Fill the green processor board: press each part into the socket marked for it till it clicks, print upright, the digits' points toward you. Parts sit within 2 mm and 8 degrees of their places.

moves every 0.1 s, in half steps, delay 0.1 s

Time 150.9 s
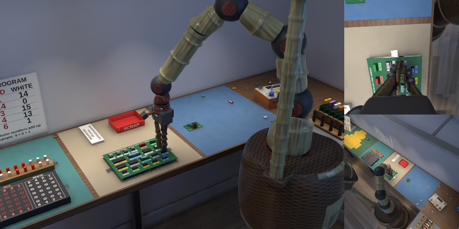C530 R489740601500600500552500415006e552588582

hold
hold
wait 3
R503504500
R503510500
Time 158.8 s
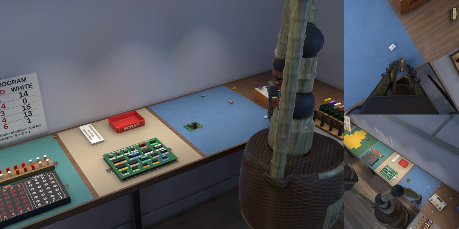C530 R621742662500600500600500500027e615582611

R500518497500504500500
R498524496
R500520497
R501512496
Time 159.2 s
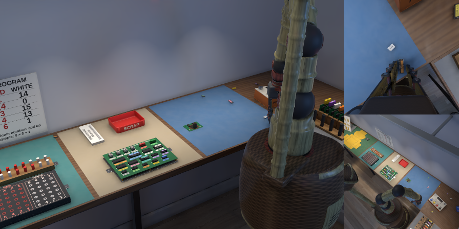C530 R621745662500600499600500498027e615584614

R501506496
hold
hold
hold
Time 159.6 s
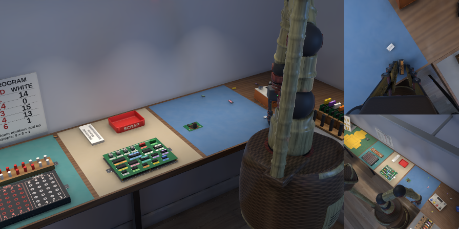C530 R621748662500600499600500498027e616585615

R500498500500500500473
Re500494513
hold
hold
R501496496
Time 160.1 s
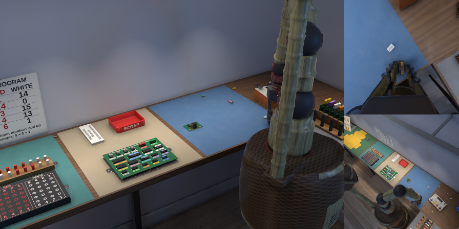C530 R621748662500600499600500498025e616585616

hold
hold
hold
hold
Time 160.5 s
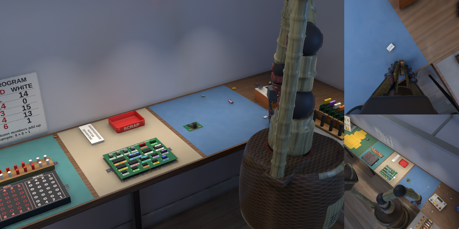C530 R621748662500600499600500498015e616585616

hold
hold
hold
R498468496501498498500
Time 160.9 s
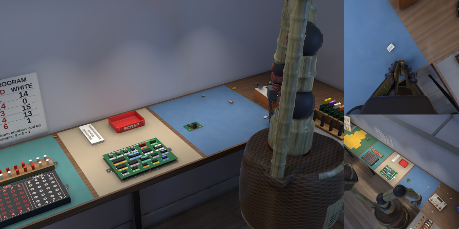C530 R621748662500600499600500498014e616585616

R489438494501494498500
R463416483502486501500
R432418466499478502500
R404436457500470500500
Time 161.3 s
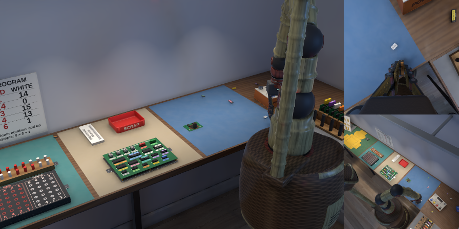C530 R618738661500600500600500502014e613579607

R388458451499466502500
R382480446499464502500
R383490448498464503500
R384496446498460503500
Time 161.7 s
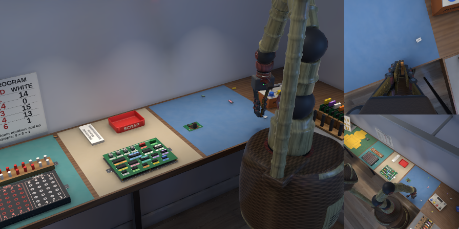C530 R598729652501600501597498524014e605573594

R384498446498458503500
R383498448499458504500
R382500446499456504500
R382500446498454503500
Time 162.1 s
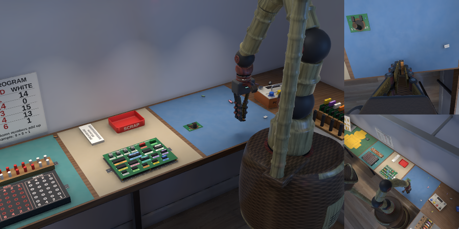C530 R574729642502600501587498550014e598572590

R384498446498454503500
R383498448498454503500
R384498446498452503500
R384500446498452503500
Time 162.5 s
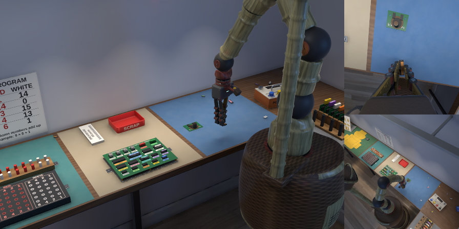C530 R551729632501600501567498574014e589573587

R386498447498452503500
R385498449498452503500
R385498449498452503500
R385500449499452502500
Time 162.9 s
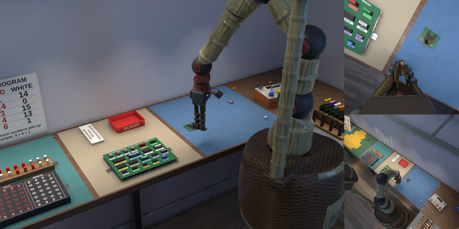C530 R528729622501600501540499592014e578575586

R385498449499454502500
R383498448499454502500
R385498449498456503500
R385498449498456503500
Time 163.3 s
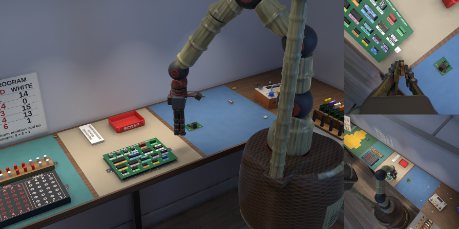C530 R504729612502600501509499600014e565579584

R386498447498458503500
R382498446499458502500
R382498446499460502500
R382500446499462502500
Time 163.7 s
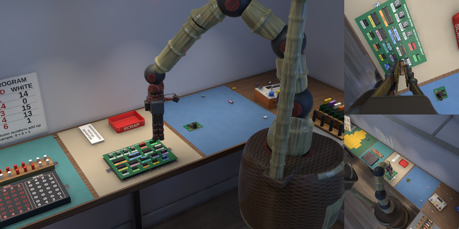C530 R481729602501600501480499598014e552585581

R385500449499464502500
R392504452499468502500
R400510456498474503500
R418524462499482504500
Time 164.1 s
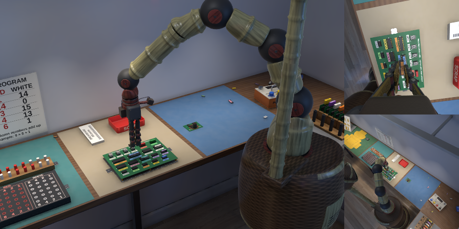C530 R457729592502600501456500590014e537594577

R438534471500488503500
R465538483
R486536492
R498526499
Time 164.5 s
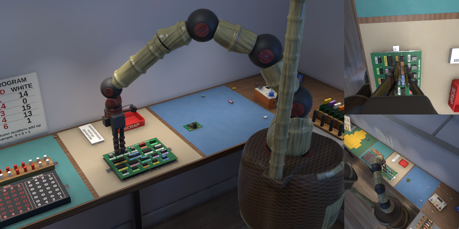C530 R443735586501600501448500585014e527604575

R503512500499500502500
R502500501
hold
hold
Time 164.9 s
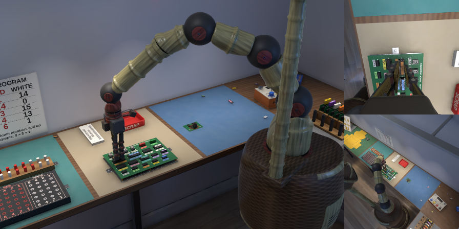C530 R443739586501600500448500585014e526606575

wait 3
R506496502
hold
R506494502
hold
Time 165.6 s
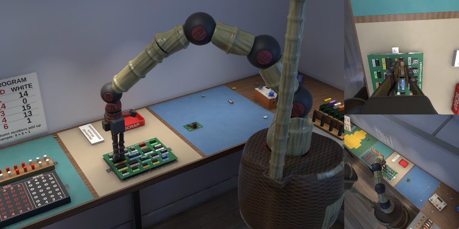C530 R443740586501600500448500585014e526606575

R503496500
hold
hold
hold
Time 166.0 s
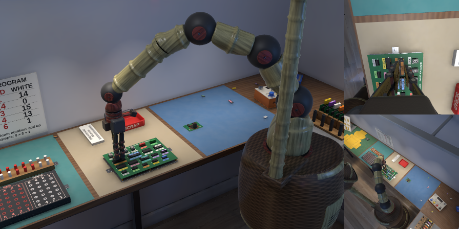C530 R443739587501600500448500585014e526606575

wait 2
R503502500
R503508500
R503510500
R503508500
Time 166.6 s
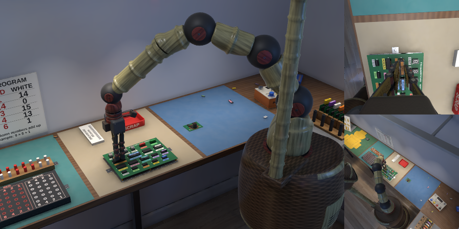C530 R443741586501600500448500585014e526606575

R503504500
R503506500
R503508500
R503512500
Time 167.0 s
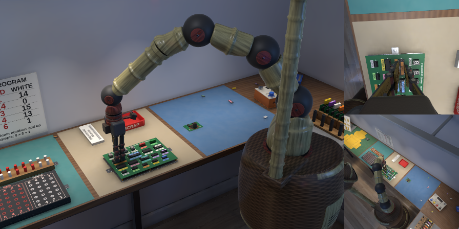C530 R443743586501600500448500585014e525607575

R504518501
R503526500498500499500
R503532500
R503534500
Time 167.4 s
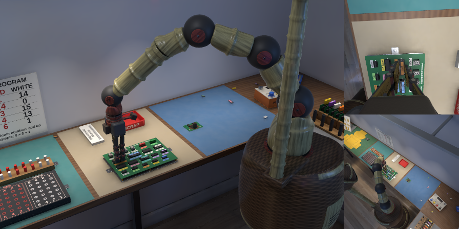C530 R443743586500600500448500585014e524608575

R503526500
R503512500
R503504500
R503496500
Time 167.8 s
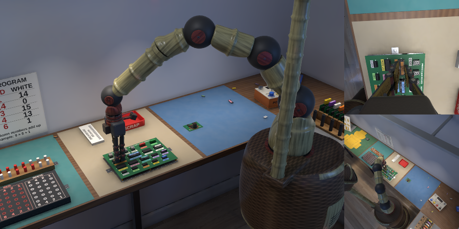C530 R443743586501600500448500585014e524609576

R503492500
R503490500
hold
hold
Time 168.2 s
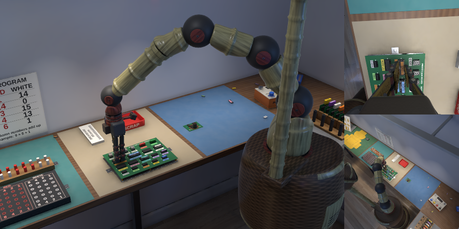C530 R443743586501600500448501585014e525608575

R503494500
R503496500500500500510
R503496500500500500508
hold
hold
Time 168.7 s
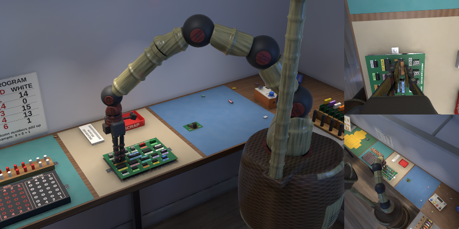C530 R443743586501600500448500585015e525608575

hold
hold
R504492501
R506464505500502500500
R512436517500504500500
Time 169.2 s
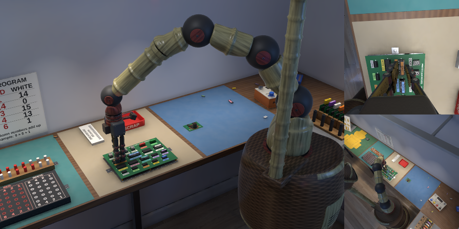C530 R443743586501600500448501585022e525608575

R532424549499508502497
R556438583500514500500
R573462610500518500500
R574480618501520498500
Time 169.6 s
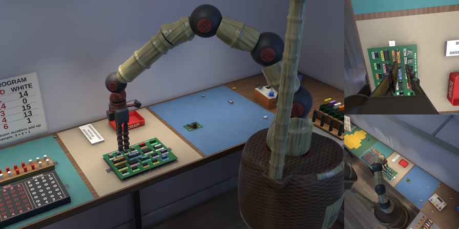C530 R449731595500600499453501588022e533599579

R574494616501522498500
R572496611501522498500
R575498611501524498500
R577498615501526498500
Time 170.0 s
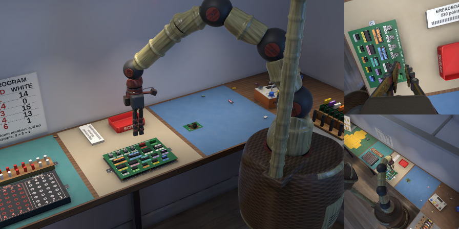C530 R463729618500600499466501594019e541594590

R577496618503526500500
R577496618503526500500
R576498617501528498500
R576498617501528498500
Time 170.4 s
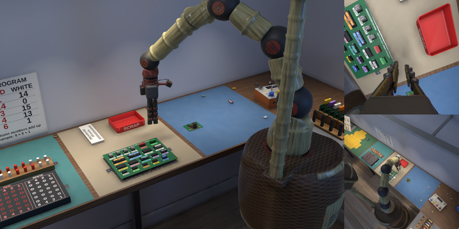C530 R478728641500600499483501599019e549592600

R574498616501528498500
R574498613503528500500
R574496613503528500500
R577498615503528500500
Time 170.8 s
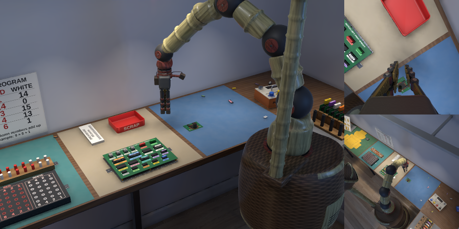C530 R493728664500600499503501600019e555593611

R576496617501528498500
R574498618501526498500
R574498618503526500500
R576498617503526500500
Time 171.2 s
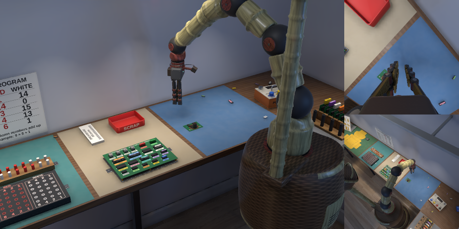C530 R508728687500600499522501598019e562596623

R577496615502524501500
R574496616502524501500
R574498613501522498500
R571502610501520498500
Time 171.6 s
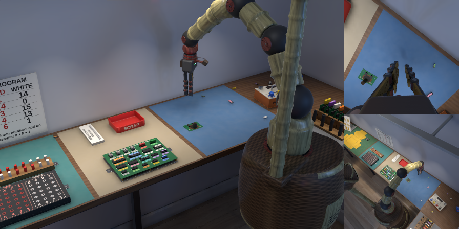C530 R523728711499600499538501592019e568601635

R567510605503518500500
R562520596503516500500
R551534574503510500500
R534546553503506500500
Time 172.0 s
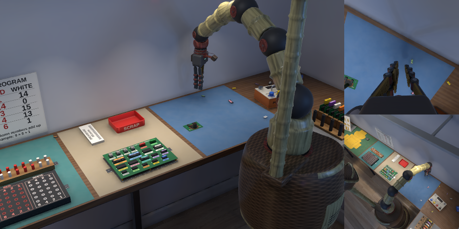C530 R537731732500600499550501587019e574611647

R519548528
R505540509
R500522497
R499510494501500498500
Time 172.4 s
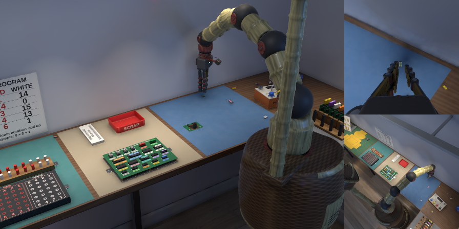C530 R542740741500600500552501585019e575620654

hold
hold
hold
hold
hold
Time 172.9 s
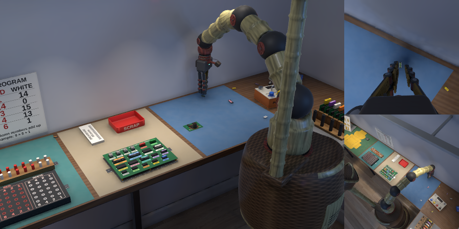C530 R542742740500600500552500585019e575621654

R498496496
R498496493
R498496493
hold
hold
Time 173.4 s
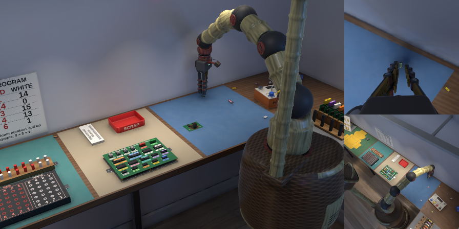C530 R542742740500600500552500585019e575620654

R500496497
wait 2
R501506496500502500500
R501518493500504500500
R501524493
R500518497
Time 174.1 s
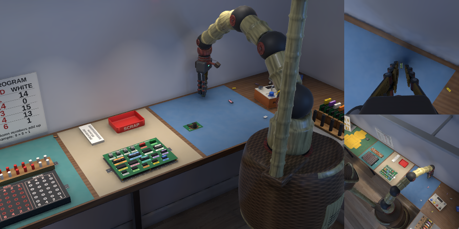C530 R542744739500600500553500584019e575621654

R500510497
R500506497
hold
hold
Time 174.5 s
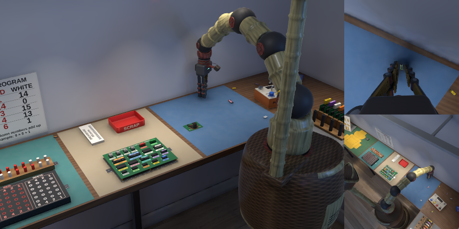C530 R542748739500600500554500584019e574623655

hold
R501496496502500501481
hold
hold
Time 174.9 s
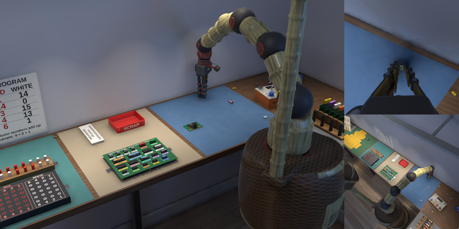C530 R541748739500600500554500584019e574623655

R501496498
hold
hold
hold
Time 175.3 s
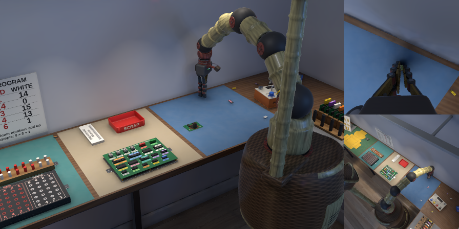C530 R542748739500600500554500584007e574623655

hold
hold
hold
hold
